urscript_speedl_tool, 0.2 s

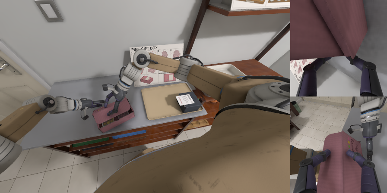R -194 437 258, -58 71 -40, -50 7 86, 42, tips 0 -30 146, 0 29 146. L -288 549 366, 49 71 51, -82 57 0, 37, tips 0 27 146, 0 -27 146. Base. Head -32 52. Camera 599, 0 79 62, 100 0 0

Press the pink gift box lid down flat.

speedl(in_tool([0.000, 0.000, 0.000, 0.00, 0.00, 0.00]), a=5) # right
rq_move(170) # right
set_thumb([0.000, 0.000, 0.000]) # right
set_index([0.000, 0.000, 0.000]) # right
speedl(in_tool([0.001, -0.002, 0.000, 0.00, 0.00, 0.00]), a=5) # left
rq_move(180) # left
set_thumb([0.000, 0.000, 0.000]) # left
set_index([0.000, 0.000, 0.000]) # left
set_base([0.000, 0.000, 0.00])
set_head([0.00, 0.00])
